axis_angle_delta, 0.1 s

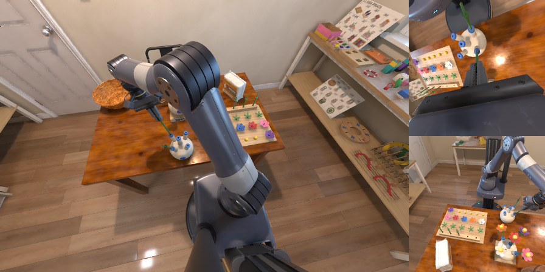R 411 300 256, -23 -26 -94, -8 96 -25, 5. Base. Head -8 60. Camera 7 146 745, 50 -7 -86, -13 -99 0

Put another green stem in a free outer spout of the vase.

position: -0.3 -0.4 -1.0; gripper: 0.0
